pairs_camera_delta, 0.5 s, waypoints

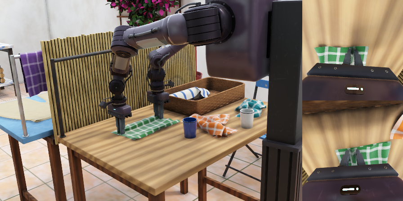R 38 75 1682, 6 96 29, 68 17 -71, 21. L -133 134 1521, 5 95 29, -68 -18 71, 10. Camera 583, -5 -95 -29

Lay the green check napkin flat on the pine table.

R: position x=-6 y=-2 z=+6 rotation rx=-0.1 ry=-0.1 rz=+0.3 grip=+17 | L: position x=-5 y=-2 z=+7 rotation rx=+0.0 ry=+0.4 rz=+0.3 grip=+28
